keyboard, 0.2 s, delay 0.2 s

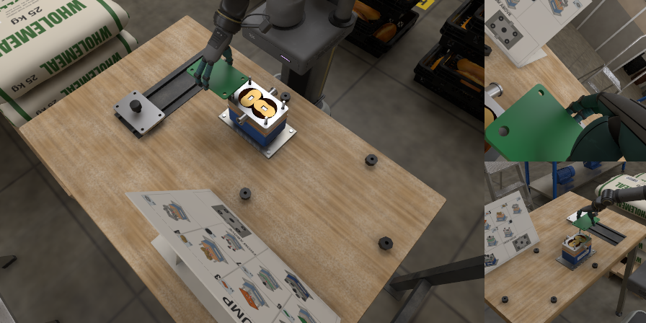R -75 597 536, -2 100 -1, -70 -2 -71, 81, tips 5 -9 102, 20 87 103, 3 88 104. Base. Camera 1603, -2 90 44, 100 2 0

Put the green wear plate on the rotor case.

> d28 f1 s15 x11
